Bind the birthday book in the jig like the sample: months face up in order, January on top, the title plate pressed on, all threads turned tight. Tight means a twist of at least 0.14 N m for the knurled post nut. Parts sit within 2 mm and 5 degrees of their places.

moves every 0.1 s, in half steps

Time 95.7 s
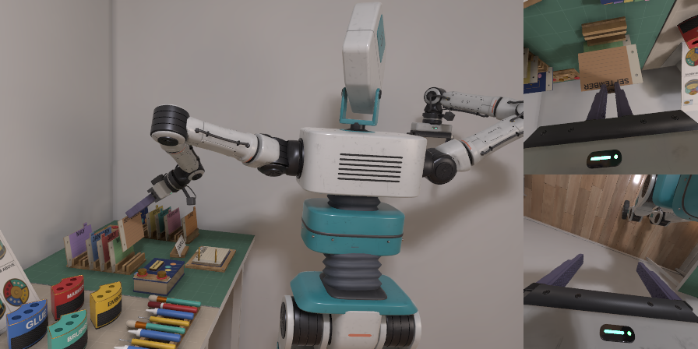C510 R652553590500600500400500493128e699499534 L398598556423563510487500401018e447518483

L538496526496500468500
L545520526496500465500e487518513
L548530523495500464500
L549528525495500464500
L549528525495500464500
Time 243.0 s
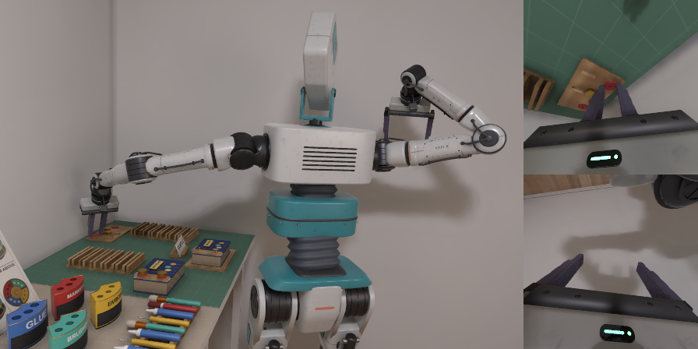C510 R636527605521582553407500537128e670517533 L343637615472589536420500440029e412556539

L518422494500522500500
L539422488499542498500
L564444478500556497500
L588472470502562499500
L600490466502566499500
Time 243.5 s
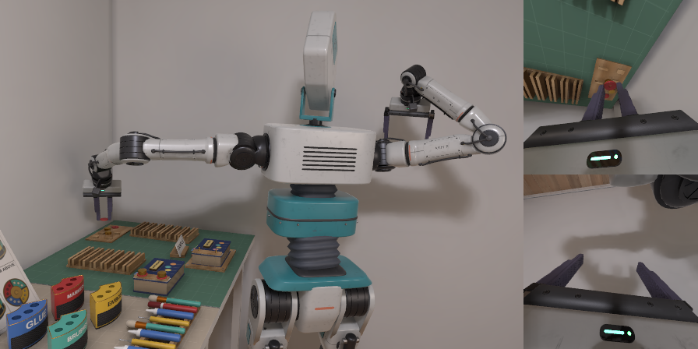C510 R636527605521582553407500537128e670517533 L357620611488589544403499475029e412537527

L600498463499568498500
L600502463499566498500
L602502462500566497500
L602500459500566497500
L601500458499568498500
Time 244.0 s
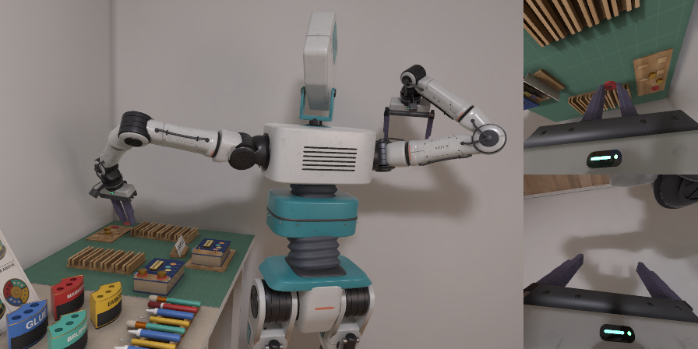C510 R636527605521582553407500537128e670517533 L384620600516589543407499537029e415524520

L600502456499568498500
L597502456500566497500
L596500457500566497500
L597500456500566500500
L596500454500564500500
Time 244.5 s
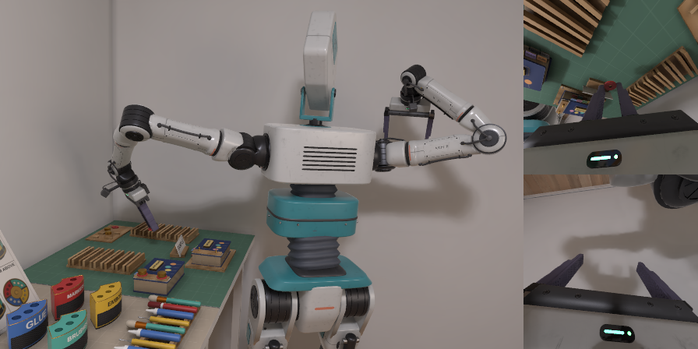C510 R636527605521582553407500537128e670517533 L409620590537589527442499582029e417520516

L596500454499564498500
L592500455499566498500
L589500455500566500500
L590500453500564500500
L590500453499564498500
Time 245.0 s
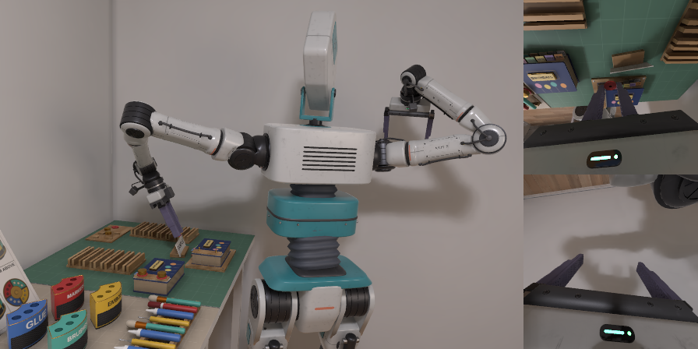C510 R636527605521582553407500537128e670517533 L437620575545589497508499600029e417518516

L589500455499564498500
L581502458499562498500
L558514471500548500500
L532526483500530500500
L512520493499514498500
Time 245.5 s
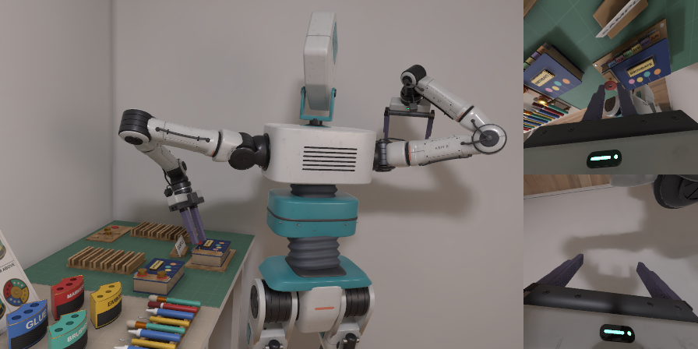C510 R636527605521583553407500537128e670517533 L456623566538589476554500584029e415524520

hold
L500500500500500500500
hold
hold
hold
L501504502
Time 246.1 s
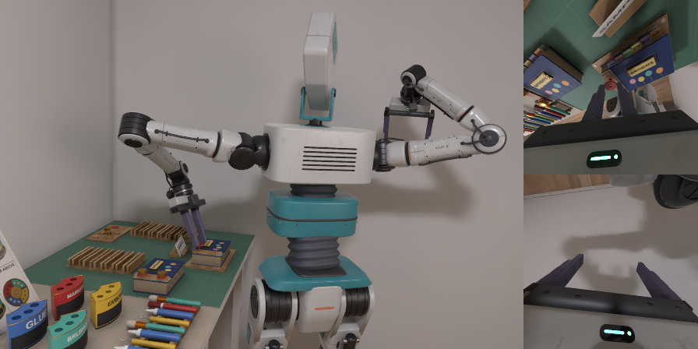C510 R636527605521582553407500537128e670517533 L456624566538589475556500583029e414525520

L501508502
L501510502
L498512501
L500514500
L500514500
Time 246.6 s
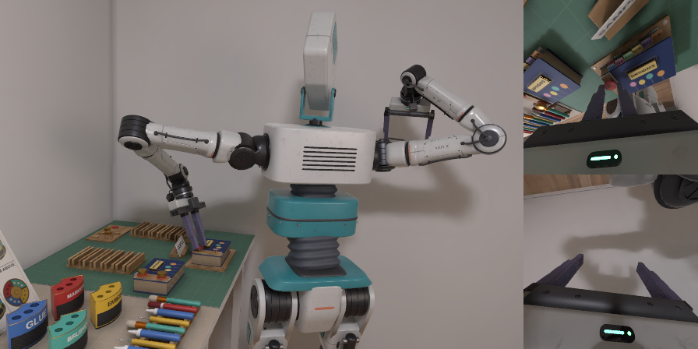C510 R636527605521582553407500537128e670517533 L456627566538589474556500583029e414527522

L500510500
hold
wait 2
L500500500500500500512
hold
hold
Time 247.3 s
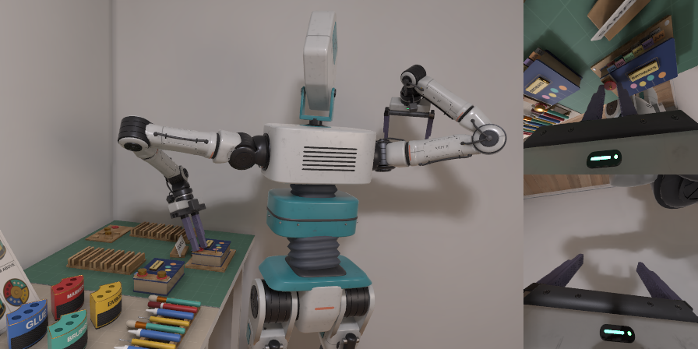C510 R636527605521582553407500537128e670517533 L456628566538589475556500583029e413528522

hold
hold
hold
hold
hold
L498468501
